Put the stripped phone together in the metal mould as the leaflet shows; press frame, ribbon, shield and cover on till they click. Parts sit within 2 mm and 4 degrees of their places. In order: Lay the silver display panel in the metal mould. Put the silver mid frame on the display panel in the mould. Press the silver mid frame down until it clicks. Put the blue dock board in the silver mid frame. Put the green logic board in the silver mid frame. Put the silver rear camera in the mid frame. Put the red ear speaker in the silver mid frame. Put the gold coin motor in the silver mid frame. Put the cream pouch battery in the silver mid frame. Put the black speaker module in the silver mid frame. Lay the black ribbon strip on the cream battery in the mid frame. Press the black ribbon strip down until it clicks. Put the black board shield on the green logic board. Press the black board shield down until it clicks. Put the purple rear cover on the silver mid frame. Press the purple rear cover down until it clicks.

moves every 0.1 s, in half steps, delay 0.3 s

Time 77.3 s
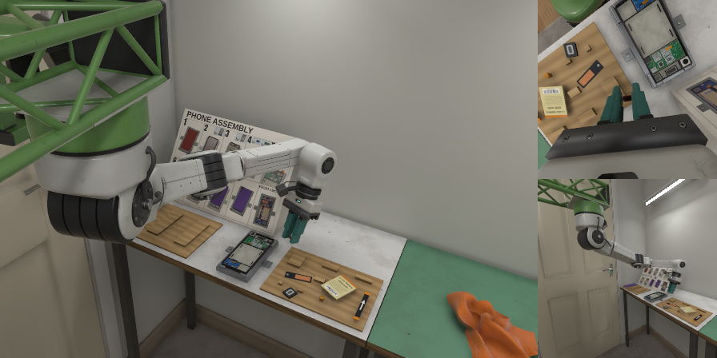C530 R524686495472594481444500583019e470620464

R483500515500576500500
R483498517500578500500e463488511
R483498515500578500500e454484512
R483498515501576498500
R483500515500576500500
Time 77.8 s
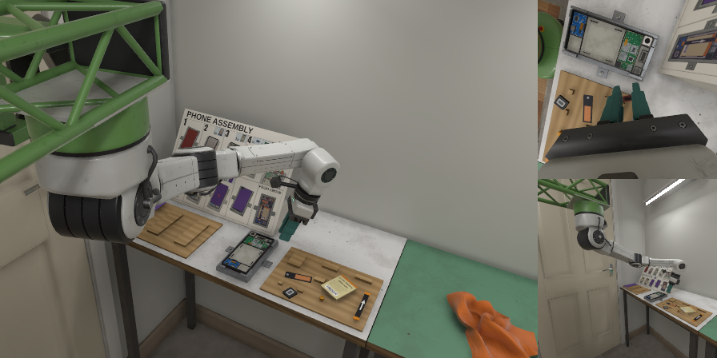C530 R519686499466594503510500600019e464618466

R483498517500576500500
R483500515500576500500
R483500515500576500500e439484506
R483500515500578500500e438480505
R483500517498578499500e435480502
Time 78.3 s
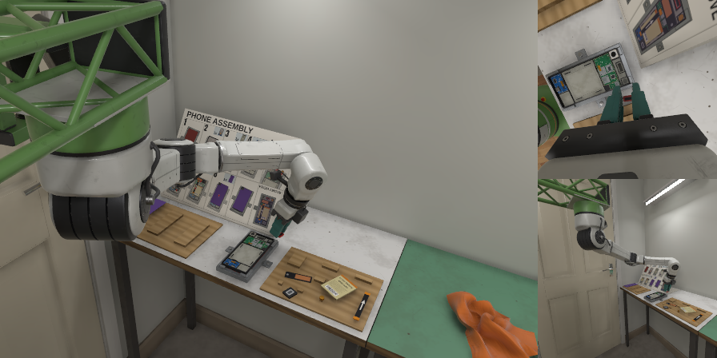C530 R515686504476594524571500570019e450615468

R481502516498576499500
R483502515500576500500
R484506513501576498500
R483510515501574498500
R483514515500568500500
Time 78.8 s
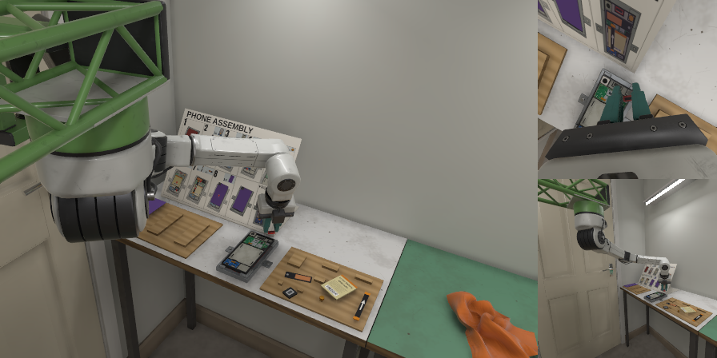C530 R510687508497594534600501508019e434611469

R489518511500552500500
R493520506500534500500
R497514503500516500500
hold
hold
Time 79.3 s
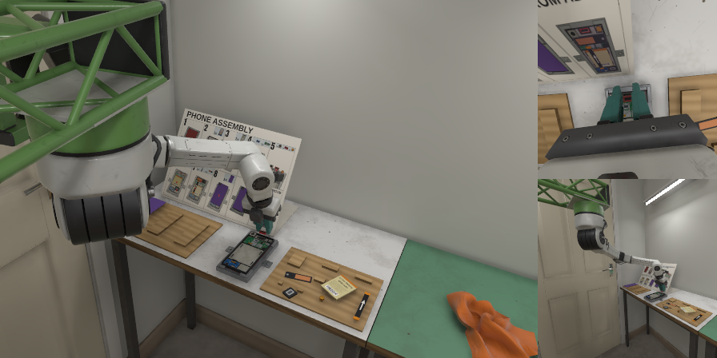C530 R507691511515594531590500457019e424612466

R500500500500500500500
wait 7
R501504498
R501508498
R500508500
R500506500
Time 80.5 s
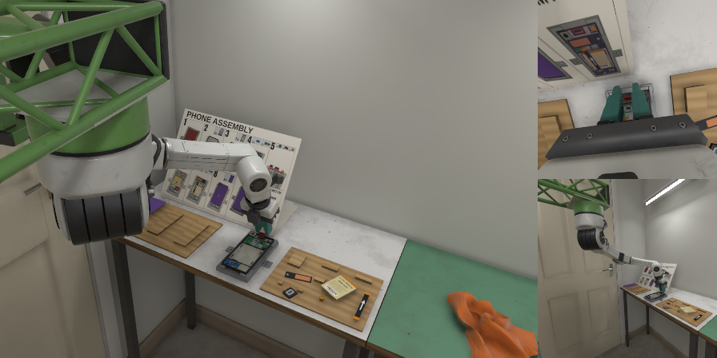C530 R507692511515594531589500455019e423612466

hold
hold
hold
R500500500500500500510
R500500500500500500507
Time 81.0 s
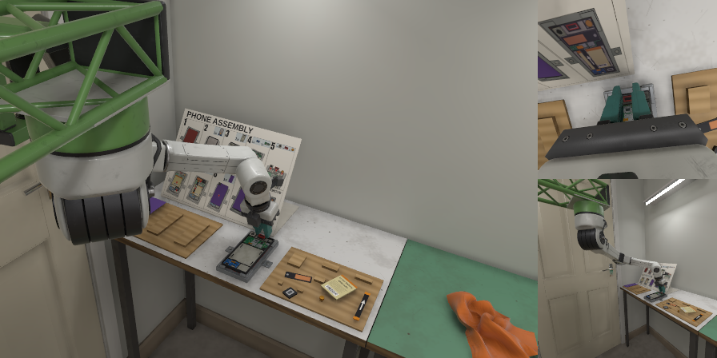C530 R507693511515594530589500455019e424613466

hold
hold
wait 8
R500492500500500500493
R501484496
R509466482e500478506
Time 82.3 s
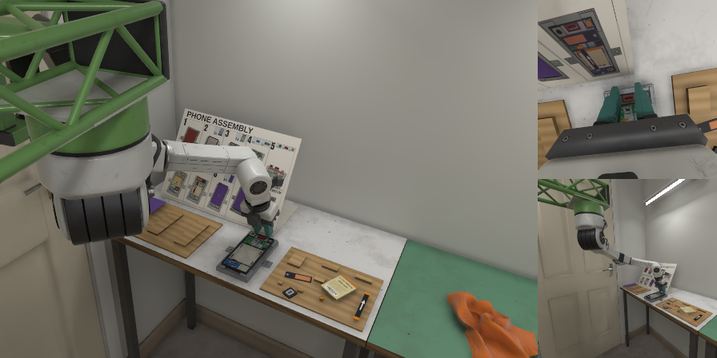C530 R507693511515594530589500455026e424613466

R520454465e503470510
R536460441
R548476422
R557490413497500501500
R557496411
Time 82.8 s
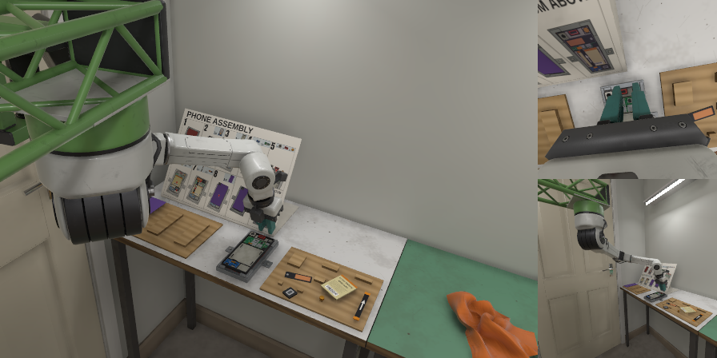C530 R511685504515594531589500455019e424608467

R558500409
R556500408
R556500408
R557498411
R557500411497500501500
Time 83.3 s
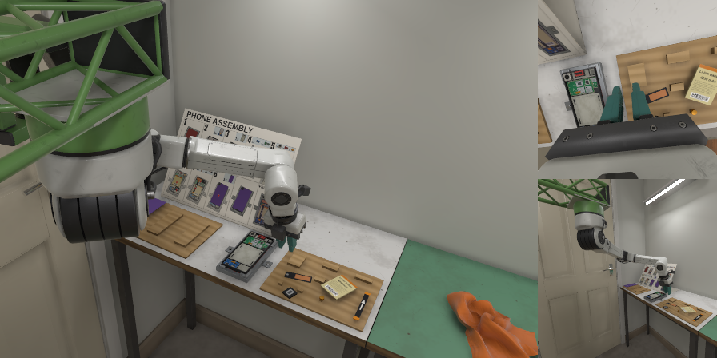C530 R525684481515594530589500455019e436611469

R555502412
R550508419e571512494
R544514427
R532520448
R518522471
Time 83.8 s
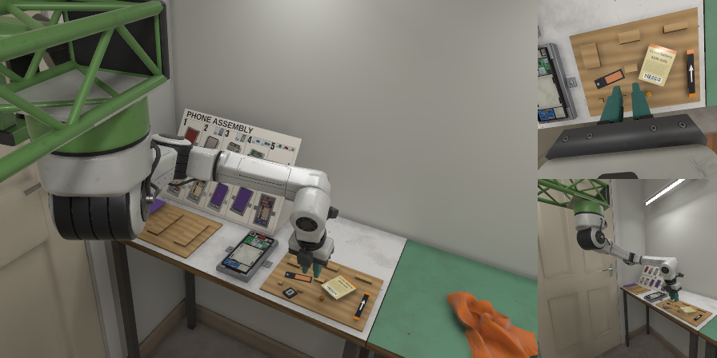C530 R539685458515595529589500455019e454615468

R506514490
R502506494
hold
hold
hold
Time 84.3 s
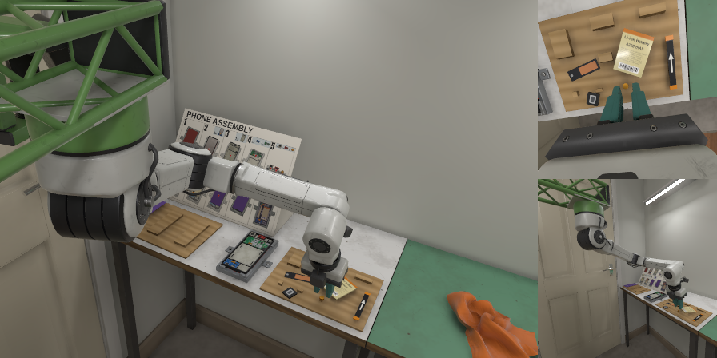C530 R544689450514595529589500455019e461618466

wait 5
R502510512
R504520521
R504524523
R502522516
R501520509
R499516504
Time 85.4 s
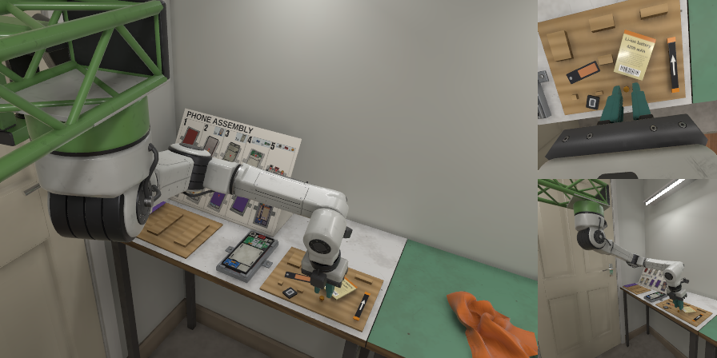C530 R545692453514595529589500455019e461619466

R500508500
hold
hold
hold
R501500498500500500497
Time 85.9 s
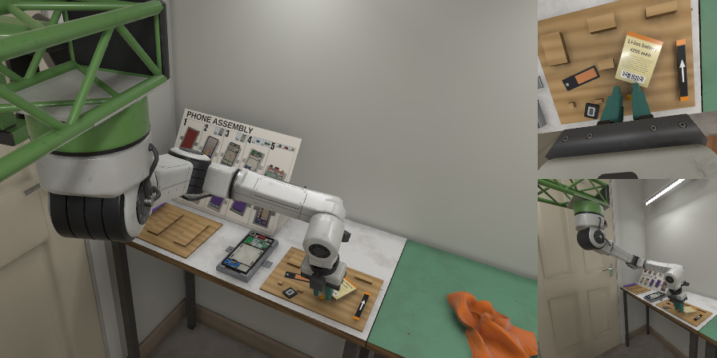C530 R545696455514595529589500455019e461620465

R500500500500500500496
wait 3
R501498498500500500497
hold
R500498500500500500497
hold
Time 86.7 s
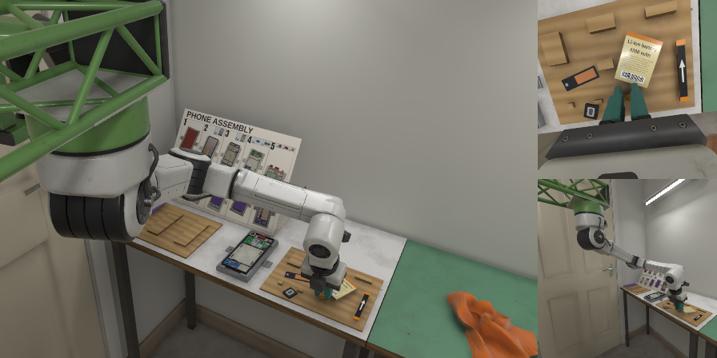C530 R545696455515595529589500455012e461621465

R498500499
hold
hold
R500500500500500500496
R500500500500500500509
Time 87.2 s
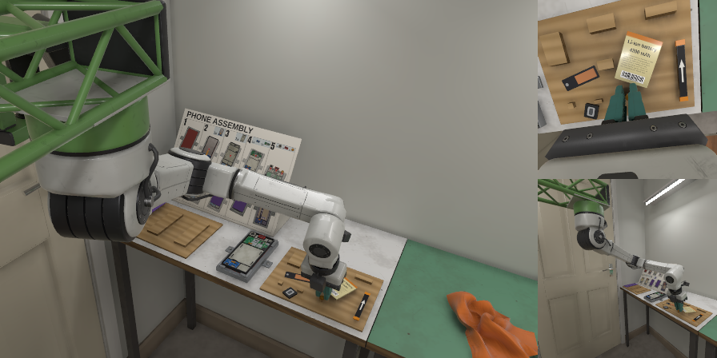C530 R545696455514595529589500455010e461620465

R500500500500500500497
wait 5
R500500500500500500510
hold
hold
hold
hold
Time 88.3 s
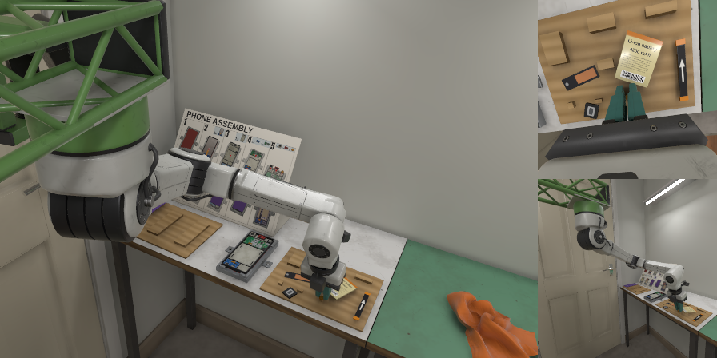C530 R545696455515595529589500455011e460621465

hold
R501496498
R500490500
R499480493
R496472483
R494472478
R495476481
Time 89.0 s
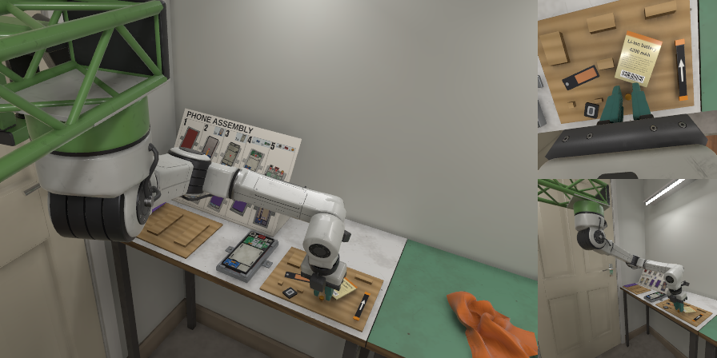C530 R545694455514595529589500455020e460620466

R496484488
hold
hold
hold
hold
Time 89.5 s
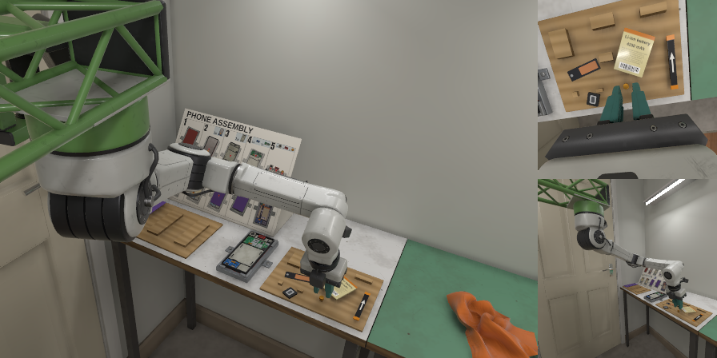C530 R544689450515595529589500455020e461618466

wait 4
R503510510
R505520519
R506526522
R504524517
R503520510
R499514504
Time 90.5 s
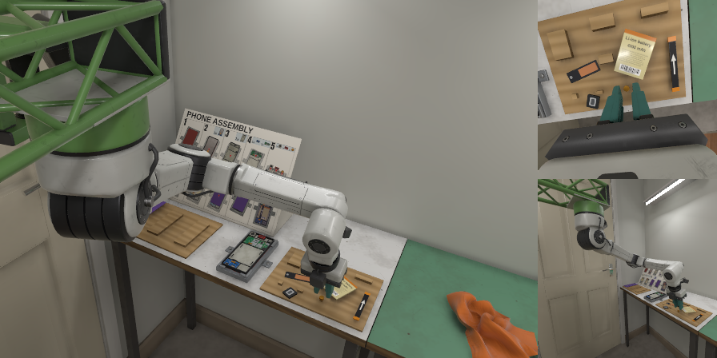C530 R544692453514595528589500455020e461619466

R500508500
hold
hold
hold
R498498499500500500497
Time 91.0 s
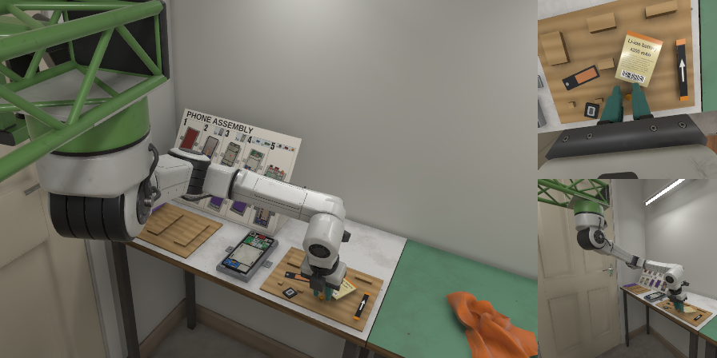C530 R545696455514595529589500455020e461621465

R498498499500500500496
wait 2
R500500500500500500497
hold
R501500498500500500497
hold
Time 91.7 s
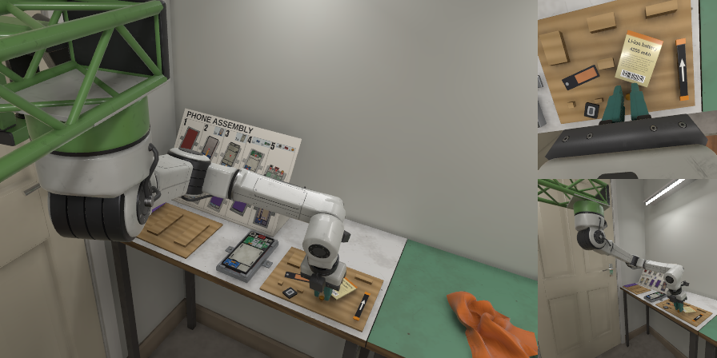C530 R545695455514595529589500455012e460621465

hold
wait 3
R500490500
R499478504
R491458518
R479448537
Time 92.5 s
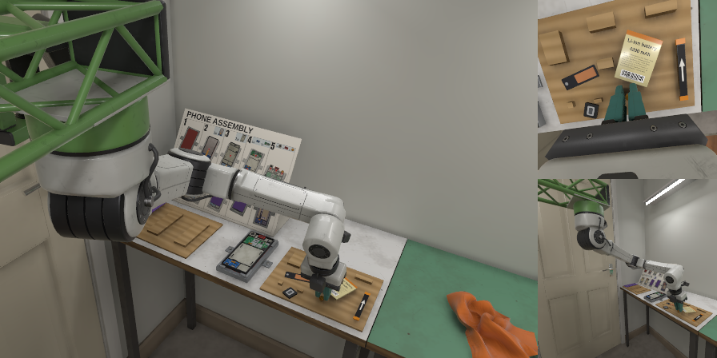C530 R545696454514595529589500455011e460621465

R462454562
R451474579
R442488591
R441496593
R440498595
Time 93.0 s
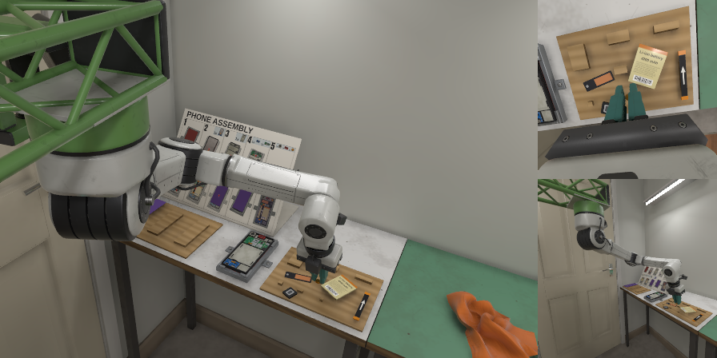C530 R539685464515595529589500455011e450614469

R443500594
R443502594e449486497
R445504590e456484497
R447512584e464496494
R454522572
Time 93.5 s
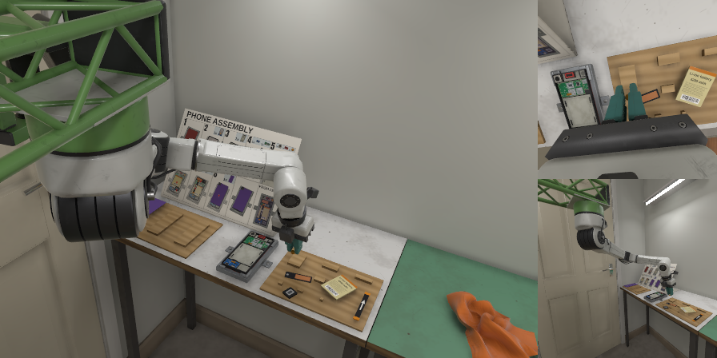C530 R524685488514595528589500455011e434610469

R470530548
R486532524
R494520509
hold
hold
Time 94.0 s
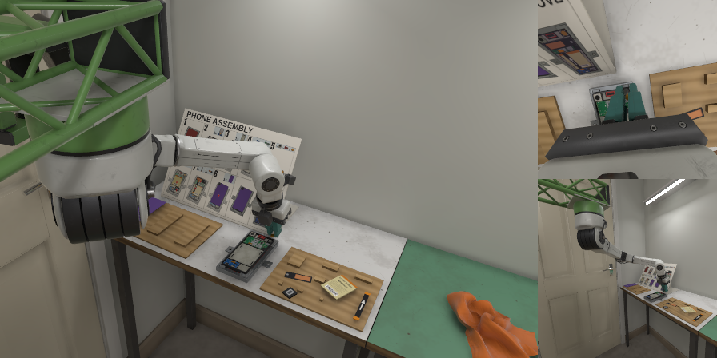C530 R513690506514595528589500455011e429612467

hold
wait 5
R500502500
R500506500
R500508500
R500506500
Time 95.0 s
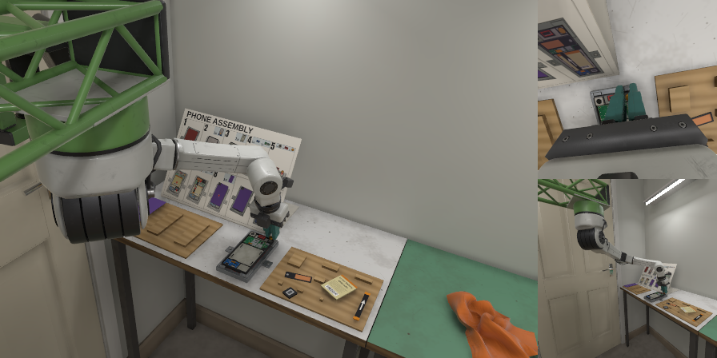C530 R513692507514595529589500455011e429612467

hold
hold
hold
R499500497
hold
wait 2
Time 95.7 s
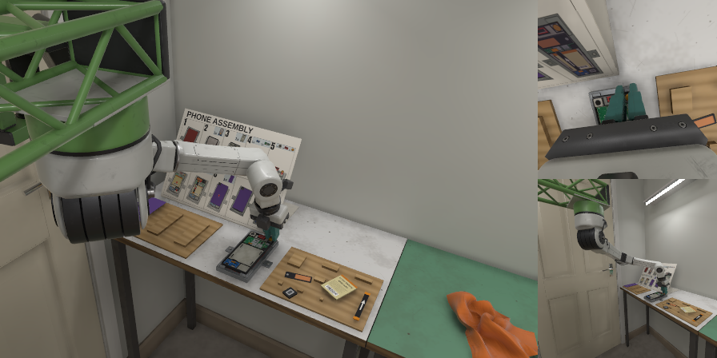C530 R513693507514595528589500455011e429613467

hold
hold
hold
hold
hold
R500500500500500500508
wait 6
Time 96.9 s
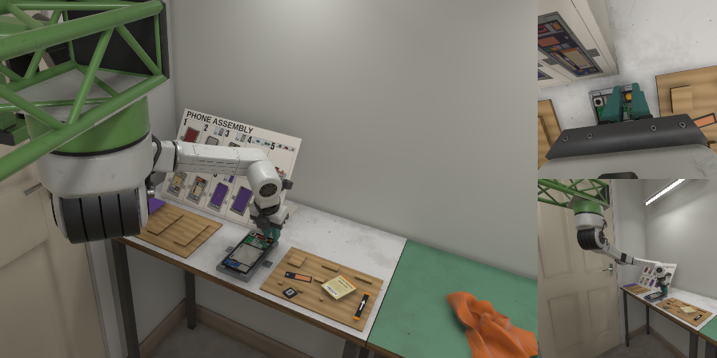C530 R513693507514595528589500455019e429613467

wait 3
R498496499500500500481
R498494499
R496496494492500503500
R492500488484500509500
R488502482476500512500
R486502477471500514500
R486502475470502516500
R486500477470502516500
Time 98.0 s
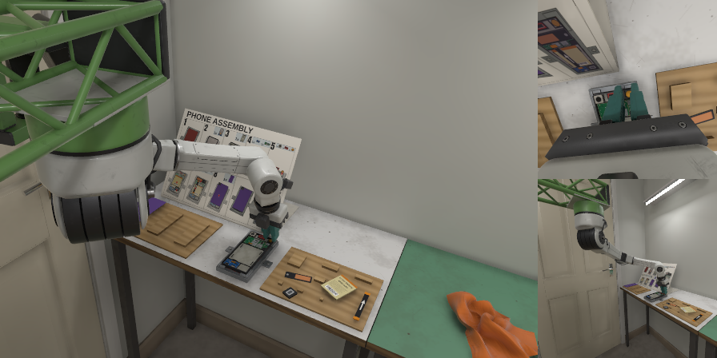C530 R511693505511597521589500455006e430613467

R490500483476500512500
R492500488484500507500
R497500492492500503500
R499500497
R500506500
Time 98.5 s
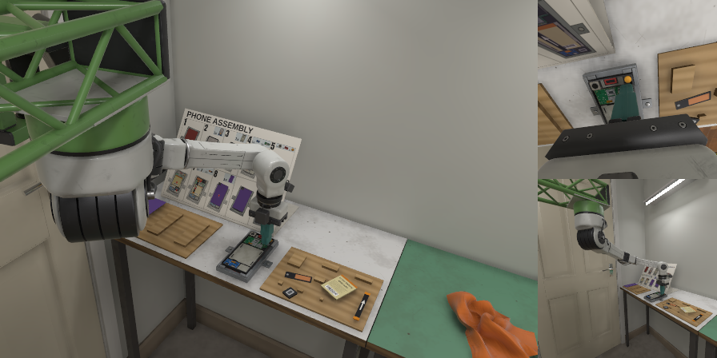C530 R508693500499600497589500455000e436613468

R500510500
R499508502
R501504503
R503500503
R503500503
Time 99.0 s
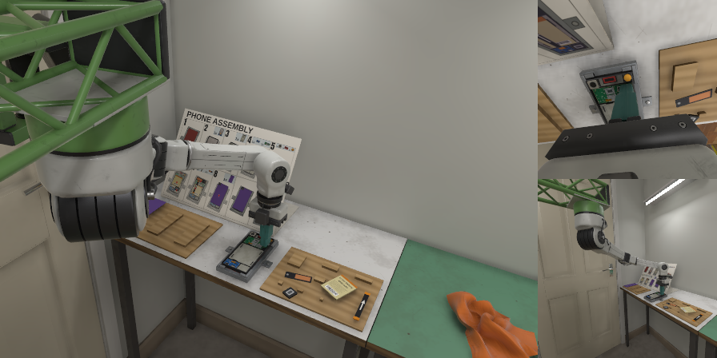C530 R508695499498600495589500455000e437614468

R503500503
R501500503
R501500503
hold
R501498498
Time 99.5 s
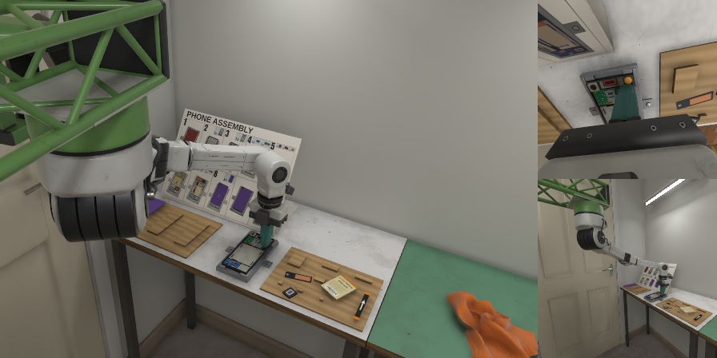C530 R508695500498600495589500455000e438614468

R499496497
R499494497e497488503
R499490497e499490504
Re499496502
hold
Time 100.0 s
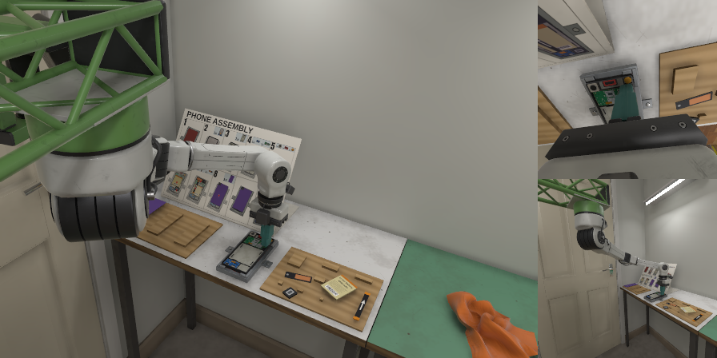C530 R508695500498600495589500455000e438613468

hold
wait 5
R500494500502500501540
R503484499502500501540
R516468487503504497540
R535456473505510493540
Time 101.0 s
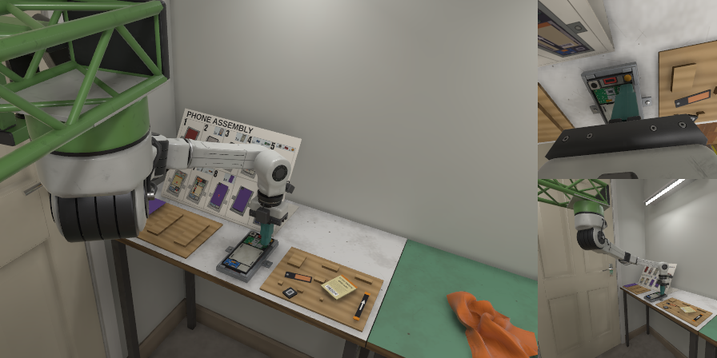C530 R508694500498600495589500455000e438613468

R558462457508516490540
R574476446510520487540e517490505
R584490437512522486540e526496504
R586496437515524484540e533502503
R586500435515524484536
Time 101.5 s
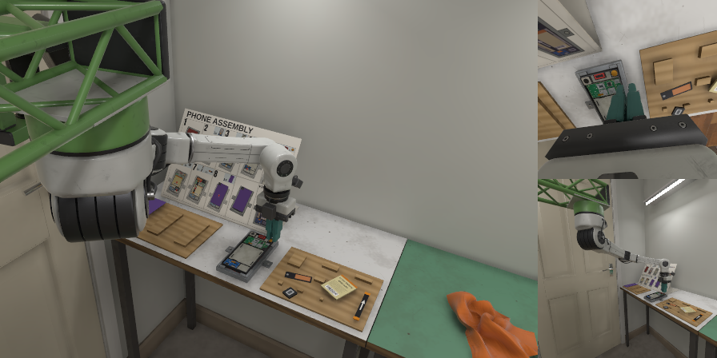C530 R517686493503600500585498447016e439609470

R586500435516522487500
R586500435516522487500
R584500437516522487500
R577504443515520489500
R570510448514518491500e556502495
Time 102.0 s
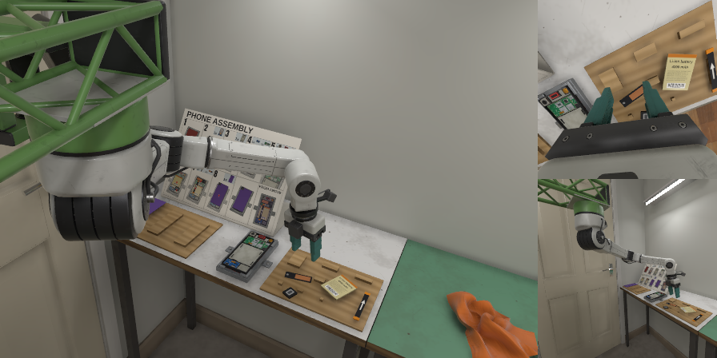C530 R539685477516598512572496430061e450611470

R550516462511514494500
R529518477508508497500
R513514490503504497500
hold
hold
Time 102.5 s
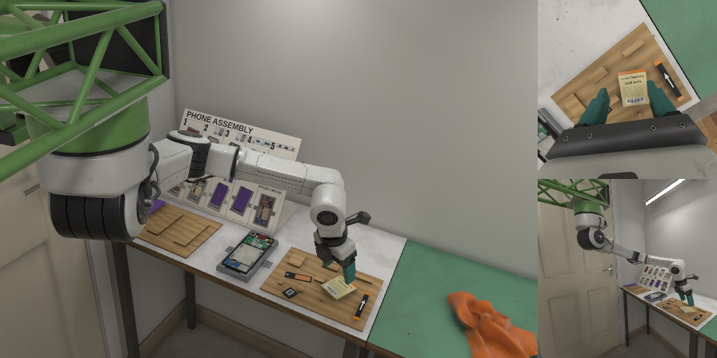C530 R556688464527594520560500420066e462612468

hold
hold
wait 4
R503516503
R505532504
R506534502499498502500
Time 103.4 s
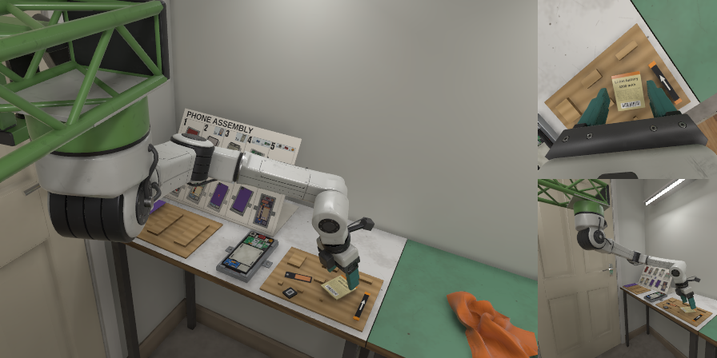C530 R557689463528594520559500419066e462613468

R502522501
R500512500500500500500
hold
hold
hold
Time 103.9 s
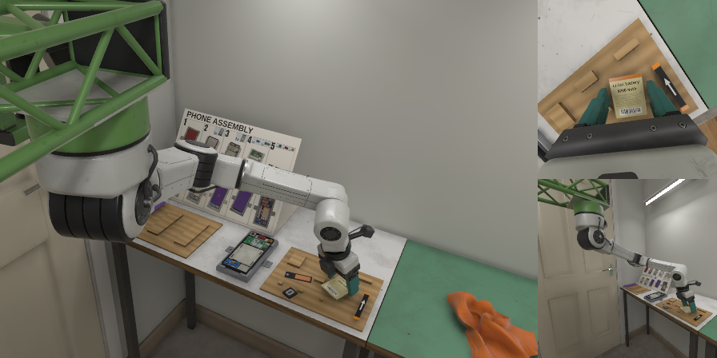C530 R558695464527594520559500420066e464617466

R500498500500500500497
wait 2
R501500498500500500496
R501500498500500500497
hold
R498498499500500500497
hold
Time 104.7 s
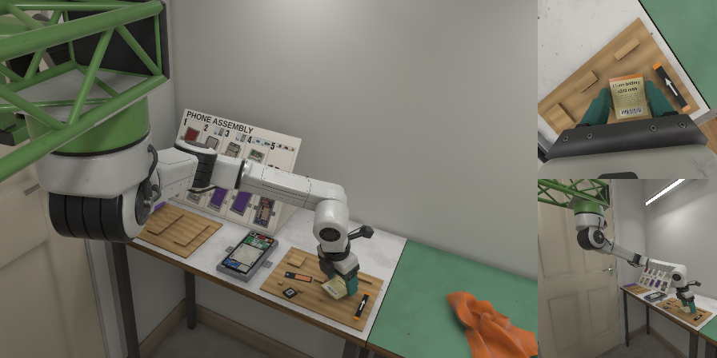C530 R558695464527594520559500420060e464617466

R500500500500500500497
R500500500
hold
hold
R500490500
